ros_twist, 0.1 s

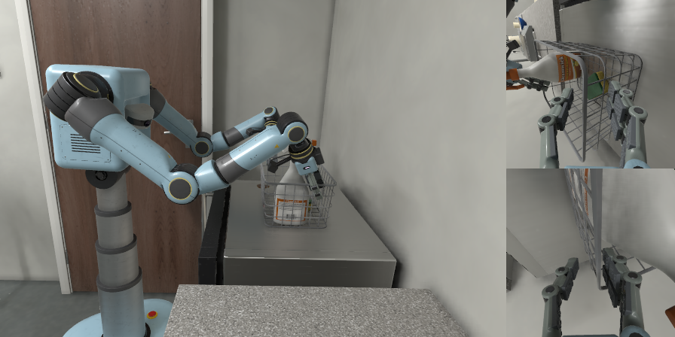R 680 -199 1009, 44 30 -85, 3 94 35, 34. L 573 104 1021, -1 -82 -58, 0 58 -82, 47. Camera 451 -1063 1340, 4 95 -30, 100 -3 4

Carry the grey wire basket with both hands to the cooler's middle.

right_twist: {linear: {x: -0.020, y: -0.040, z: 0.112}, angular: {x: 0.00, y: 0.00, z: 0.00}}
right_gripper: {position: 0.034}
left_twist: {linear: {x: -0.015, y: 0.117, z: 0.067}, angular: {x: 0.00, y: 0.00, z: 0.00}}
left_gripper: {position: 0.047}
